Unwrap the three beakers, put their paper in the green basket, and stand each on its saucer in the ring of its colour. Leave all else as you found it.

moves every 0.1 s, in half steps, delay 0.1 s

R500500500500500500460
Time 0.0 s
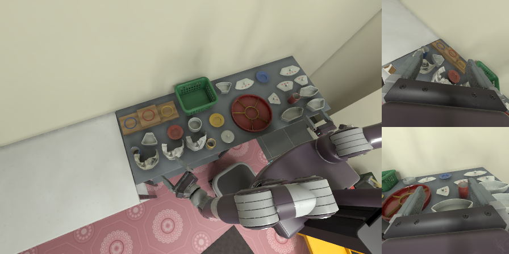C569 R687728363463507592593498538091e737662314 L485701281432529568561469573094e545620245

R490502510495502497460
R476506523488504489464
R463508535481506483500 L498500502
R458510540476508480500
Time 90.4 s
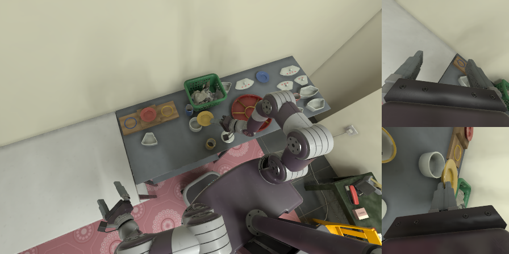C569 R536737351430557542449418526003e576634322 L422705257439527574567467567094e477623218

R398494514506520501500
R399504520504524501500
R403512529503526503500
R406518534501528504500
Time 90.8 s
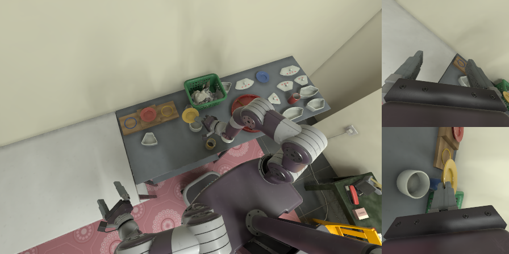C569 R513736355438556555453417531003e557638313 L421705257439527574567467567094e477623218

R409524539499532504500
R415528542499532506500
R416530545499532506500
R420532546499532506500
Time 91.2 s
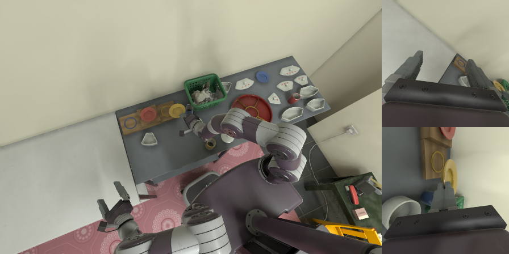C569 R493743364451554568464416541003e542649310 L421705257439527574567467567094e477623218

R430528538498528508500
R446522529499522506500
R471510518499512504500
hold
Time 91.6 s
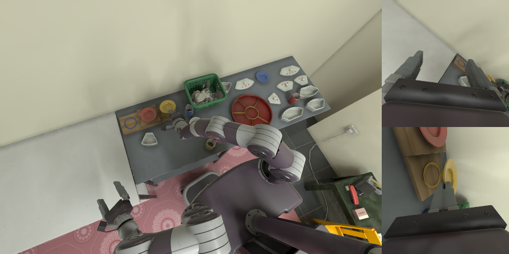C569 R479749372464554576476416548003e534660310 L421705257439527574567467567094e477623218

hold
hold
hold
R502500500
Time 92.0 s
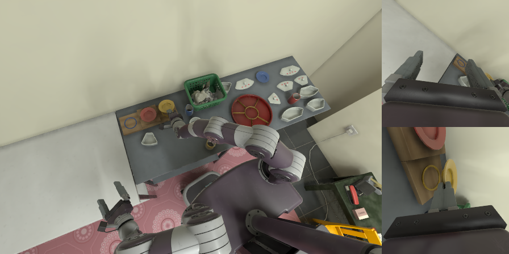C569 R479749372463553576477415548003e534660310 L422705257439527574567467567094e477623218

R502510500
R501530504
R501542506
R503546505502498500500
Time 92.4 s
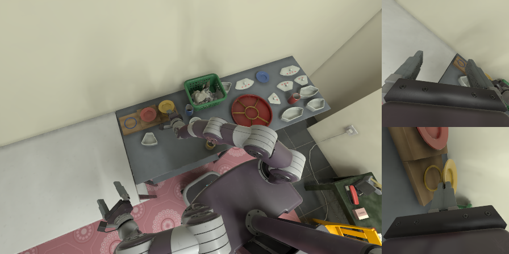C569 R478754373464554576476416548003e534666311 L421705257439527574567467567094e477623218

R503540503
R502528500
R502514498
R502508498
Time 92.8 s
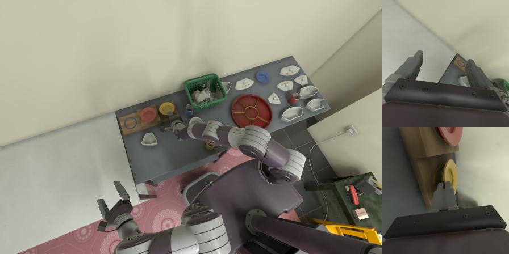C569 R478761373463552577477415547003e534673311 L421705257439527574567467567094e477623218

hold
R502502500
hold
R502498500500500500500
hold
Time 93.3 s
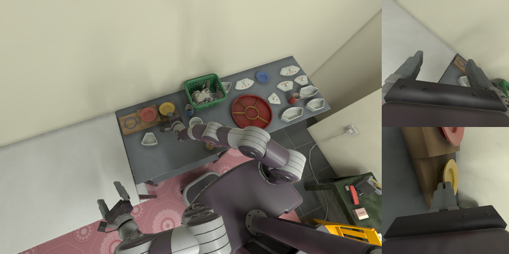C569 R478762373463552577477414546003e534674311 L421705257439527574567467567094e477623218

hold
hold
R502498498
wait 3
R502498500500500500524
hold
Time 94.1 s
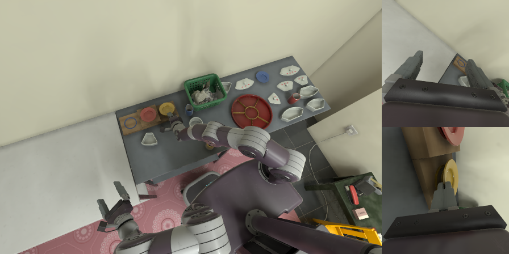C569 R478762373463552577476415546004e534674311 L421705257439527574567467567094e477623218

hold
hold
R505496495
R513488480496500501500
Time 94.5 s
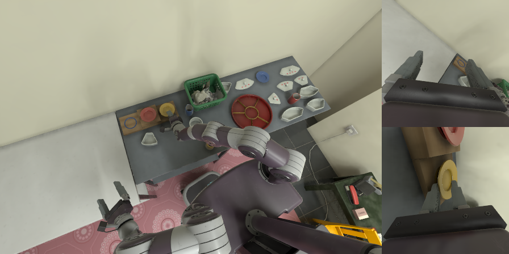C569 R478762373463552577476415546028e534673311 L421705257439527574567467567094e477623218

R525476469493502503500
R550464470495510505500
R575456476494518507500
R594454482493524511500
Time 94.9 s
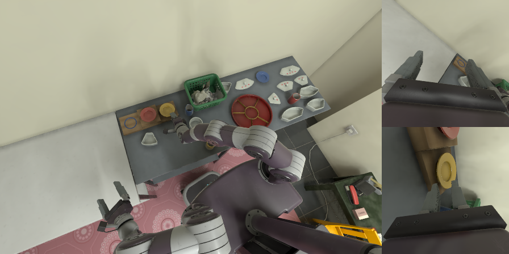C569 R489755367466554577483416552027e536661308 L421705257439527574567467567094e477623218

R603452488495528513500
R605452491495530511500
R608452492495532511500
R610458494495532513500
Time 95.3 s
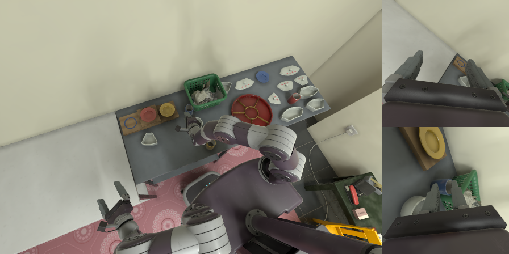C569 R511744364477555580502418557027e544647307 L421705257439527574567467567094e477623218

R613462499496532516500
R614468505497532514500
R617474510497534514500
R618480514498536516500
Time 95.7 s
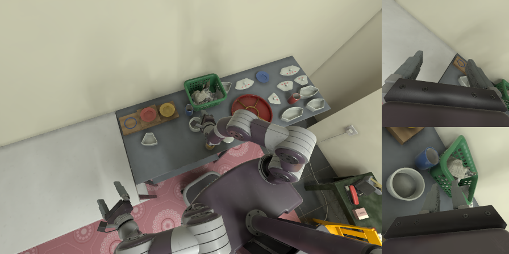C569 R535737364489556582525421557027e554637308 L422705257439527574567467567094e477623218

R619486517498536516500
R620494523501534515500
R619498527501534515500
R617502528500534516500
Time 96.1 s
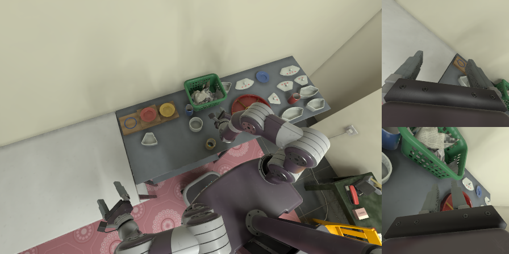C569 R560736369503557582547427549027e565635313 L422705257439527574567467567094e477623218

R614506530501534515500
R616506530503534515500e553506539
R616506530503534515500e554506543
R616506530503536515500e560508536
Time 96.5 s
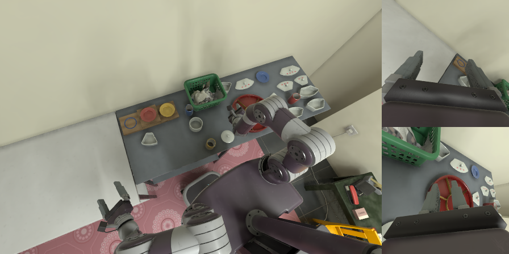C569 R584737376516557580566433534027e578635321 L422705257439527574567467567094e476623218

R617506528505536515500e563508529
R615504526505534515500
R619502527505534513500
R617502524505534513500
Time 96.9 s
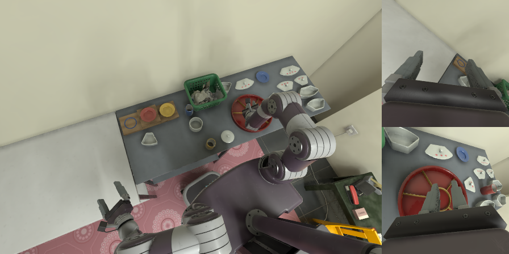C569 R609739382529558576580441514027e593637327 L422705257439527574567467567094e477623218

R617502524507536514500
R616502524507536514500
R616500522507534514500e555512500 Le498500500
R616498520507534514500
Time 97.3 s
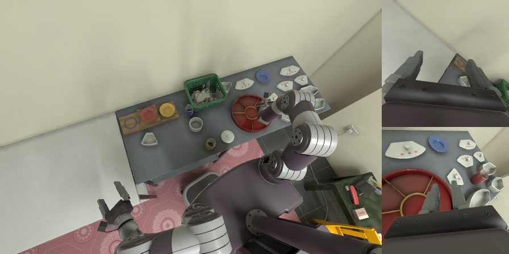C569 R634739388541558570586451490027e606639328 L422705257439527574567467567094e476623218

R614496520509534514500
R614496520510536512500
R616498520510536512500
R614498520510534512500
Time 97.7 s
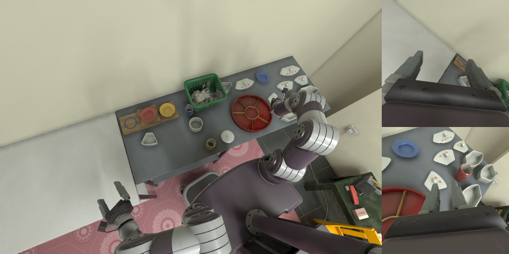C569 R658739393552559562585461464027e617643330 L422705257439527574567467567094e476623218

R609498518510532510500
R597498516510530508500
R575498511508524508500
R542496505505514505500
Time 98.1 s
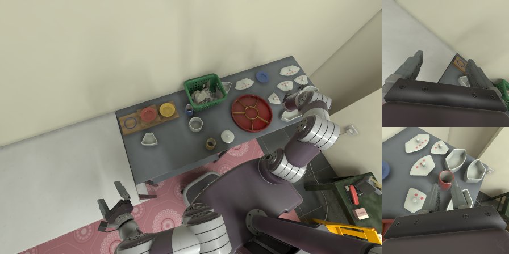C569 R679740397560559554578471445027e626648332 L422704257439527574567467567094e476623218

R512496501
hold
hold
hold
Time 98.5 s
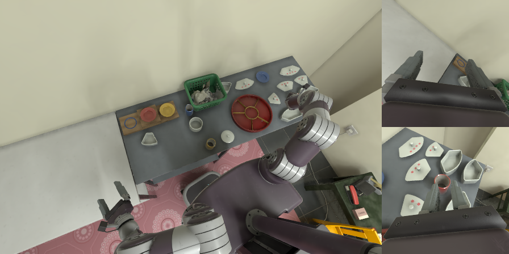C569 R680740397561559553577472443027e626648332 L422705257439527574567467567094e476623218

hold
hold
R498498498
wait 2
R500502500502500500540
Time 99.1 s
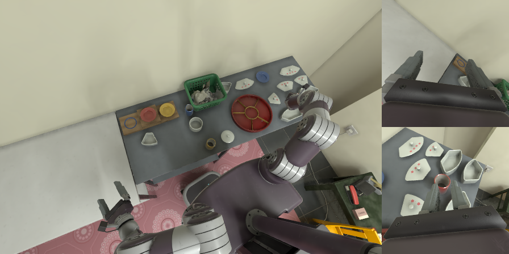C569 R680740397561559553577472443027e626648332 L422705257439527574567467567094e476623218

R503514505507506504540
R508528510514512509540
R513538515519516515514
R514546518521518517500
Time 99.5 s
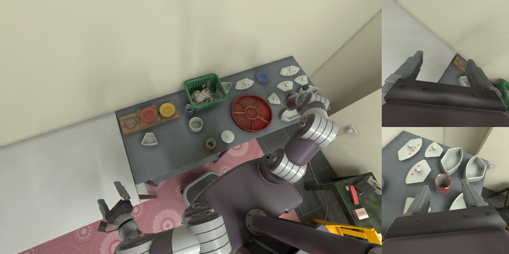C569 R682747400561558554573485433078e627655334 L422705257439527574567467567094e476623218

R518552520521518517500
R521554523517514514500
R525552524512510509500
R526546522507506506500
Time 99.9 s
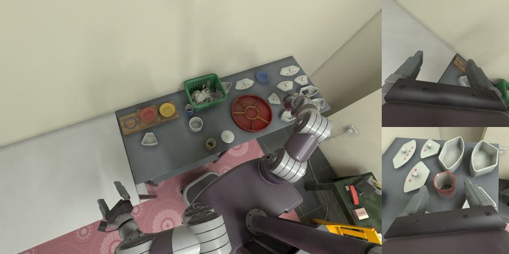C569 R687757404561558554567498426078e630669336 L422705257439527574567467567094e476623218

R524542522
R522536519
R514518509
R503504503
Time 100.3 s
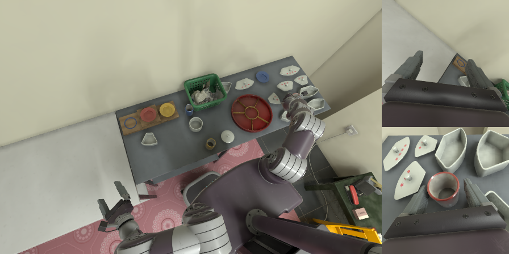C569 R692765409561558554566500425078e632680338 L422704257439527574567467567094e476623218

hold
hold
hold
hold
R500498498500500500460
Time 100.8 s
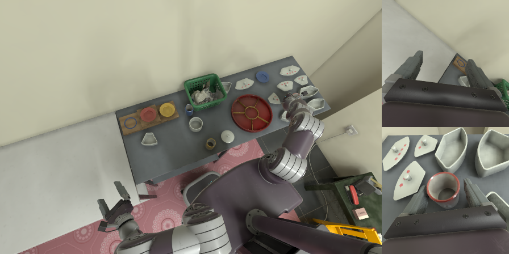C569 R691765409561558554566500425078e632680338 L422705257439527574567467567094e476623218

R500498498500500500460
R498496498500500500460
R498496498500500498490
R496480499500498498490
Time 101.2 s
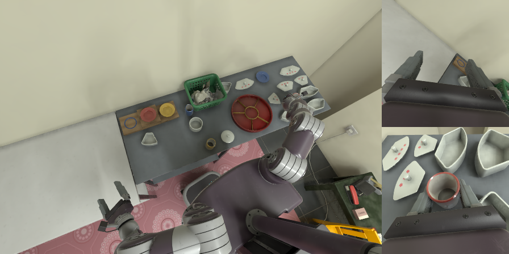C569 R692765409561558554566499425056e632680338 L422705257439527574567467567094e476623218

R488454497500498500490
R466436494497498497500
R433436487491494494500
R411442484490490492500
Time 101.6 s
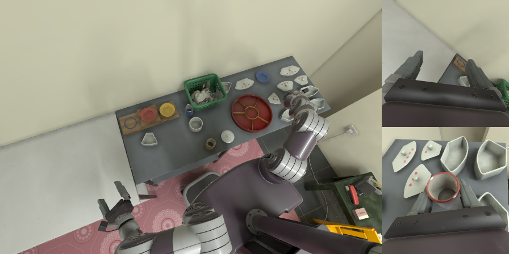C569 R684754407561558554569496427056e628666338 L422704257439527574567467567094e477623218

R405446485490490490500
R403450484488490489500
R403452484488490491500
R403454484490490492500
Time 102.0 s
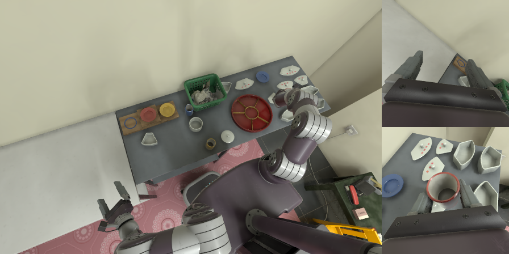C569 R663743404561558554574485434056e616651337 L422705257439527574567467567094e477623218

R399456483490488492500
R399460483492486492500
R397464485493484494500
R395468483493482494500
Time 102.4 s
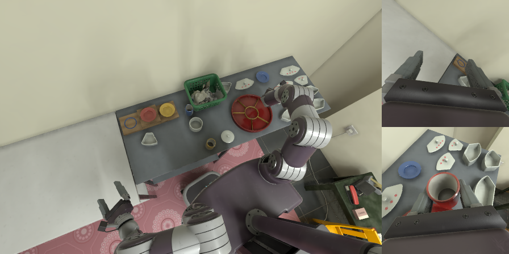C569 R640734400558558557579476443056e603640335 L422705257439527574567467567094e477623218

R393472482495480495500
R393478482497478497500
R391480482497476497500
R391486482498476500500
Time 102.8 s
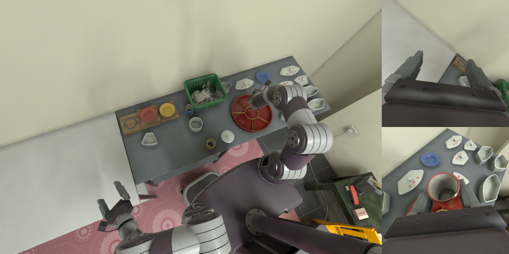C569 R617729396551558564586472458056e590633330 L422705257439527574567467567094e477623218

R389488481500474500500
R387490481500472500500
R387490481500472502500
R387490481500472502500
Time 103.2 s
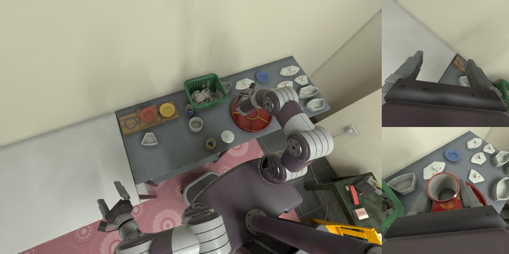C569 R592727392537557573593472475056e580630324 L422705257439527574567467567094e477623218

R388492479500472500500
R386492478500472500500
R388490479498472502500
R390490479498472502500
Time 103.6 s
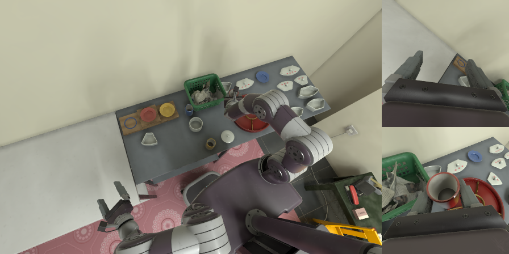C569 R568725388522558579596471494056e570628319 L422705257439527574567467567094e477623218

R386490478500470500500
R386492478500470500500
R388492477500472502500
R386492476499472504500
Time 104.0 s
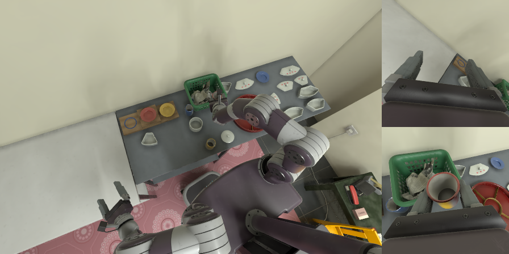C569 R543724383505558581595471514056e561628314 L421705257439527574567467567094e477623218

R386498476499470504500
R387504474499470506500
R389510473498470508500
R389516473498470510500
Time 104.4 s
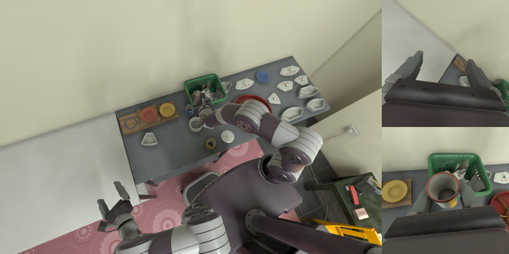C569 R518725378486558580590474534056e554631310 L421705257439527574567467567094e477623218

R391524473497470512500e464532498
R394532472497468514500
R396540468494468517500
R401546467490470516500
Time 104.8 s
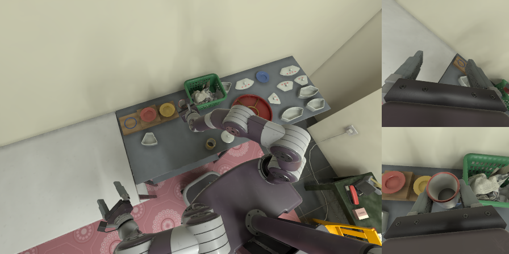C569 R495732372464558573583484554056e547640310 L421705257439527574567467567094e476623218

R403548468488468516500
R412544470488470516500
R426540473491476514500
R450526478494482509500
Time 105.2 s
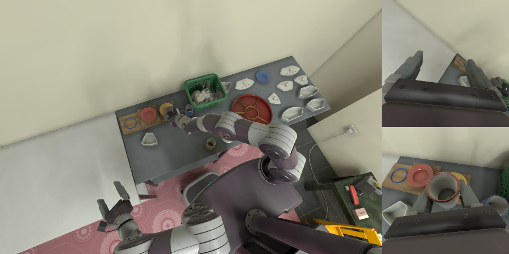C569 R475743366445559559571497570056e542653310 L421705257439527574567467567094e476623218

R480510489
hold
R502496498500500502500
hold
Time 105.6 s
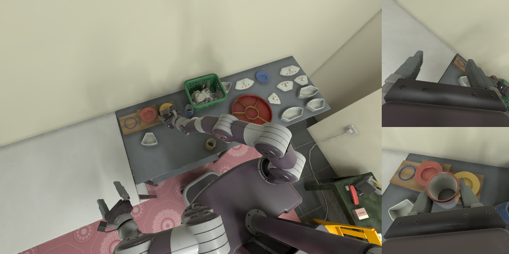C569 R472744365441558556569499573056e542655311 L422705257439527574567467567094e476623218

hold
R472498508
R441498515
R426498518
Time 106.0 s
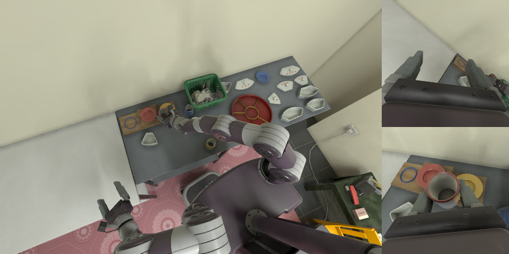C569 R465745367441558556569499573056e539659311 L422705257439527574567467567094e476623218

R420496519500500502500
R418498518
R425502516
R451514509500498502500
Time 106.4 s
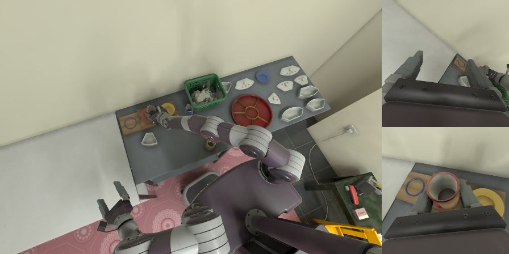C569 R448746371442559556569499572056e529667314 L421705257439527574567467567094e477623218

R475526503
R492528500
R500526498
R502514498
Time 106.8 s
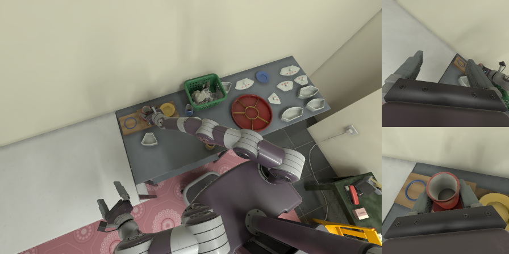C569 R444752372441558556569500573056e528676314 L421705257439527574567467567094e477623218

hold
hold
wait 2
R502498498500500500522
hold
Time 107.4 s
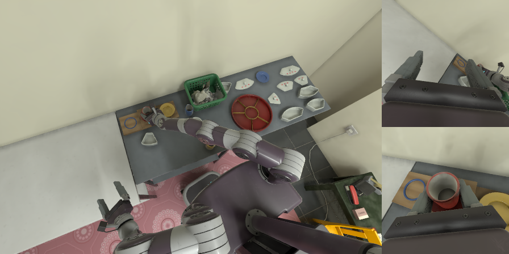C569 R444753372441558556568500573068e528677314 L421705257439527574567467567094e477623218

hold
hold
R512486492
R526464477
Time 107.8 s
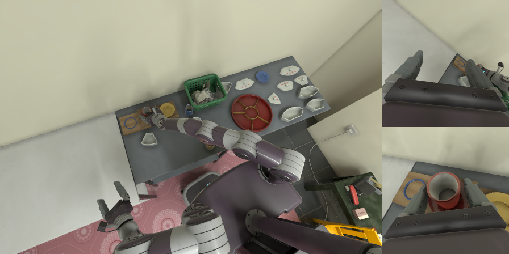C569 R444752371441558556568500573078e528676314 L421705257439527574567467567094e477623218

R538446468
R549438464500502500500
R565442476503502497500
R583452496506502491500
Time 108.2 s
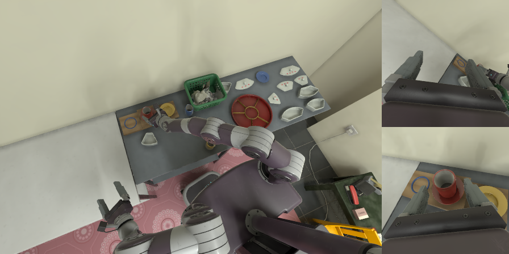C569 R454740364441558557569499573078e533658310 L421705257439527574567467567094e476623218

R597462514511504488500e534428504 Le502500500
R603468525513504487500
R606470528514504485500
R606474528512504482500
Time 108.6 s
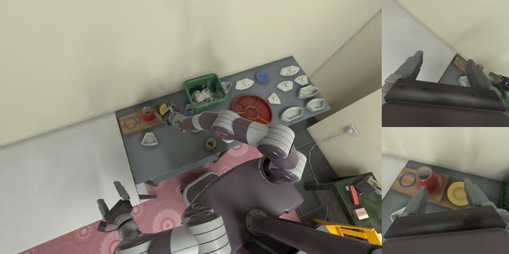C569 R476733368448558563569486571078e542644311 L421705257439527574567467567094e477623218

R606470528512504482500
R608470529512504484500
R608472529512506484500
R608474531512506482500
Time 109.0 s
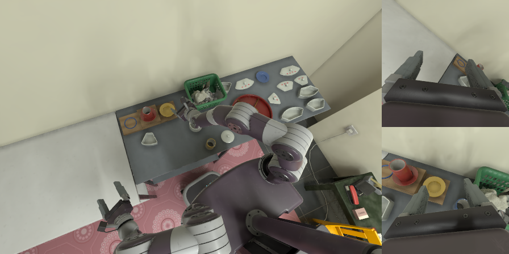C569 R499726374456557569568472567078e553634312 L421705257439527574567467567094e477623218

R606476532512504482500
R607480534512504482500
R608484539510506482500
R608488541511506480500
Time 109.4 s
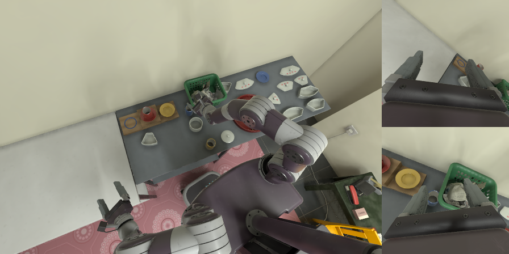C569 R521722382465557574565458563078e563628315 L421705257439527574567467567094e477623218

R605490542511504480500
R607494545508504481500
R606500549506506481500
R604504550507506479500
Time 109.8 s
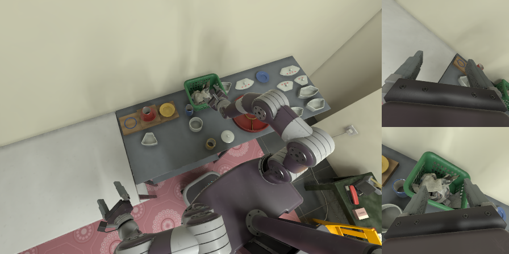C569 R543721391475556579560445559078e573626320 L422705257439527574567467567094e477623218

R603506552507504479500
R603508552507504479500
R601508552507506479500
R601512552505506479500
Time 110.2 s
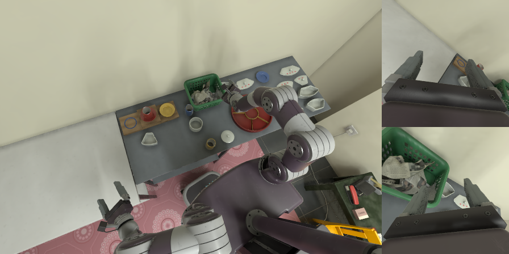C569 R565723403485556582552434554078e582629327 L422705257439527574567467567094e477623218

R601514552505504479500
R600516549504504480500
R599522545502506480500
R601528545503506478500
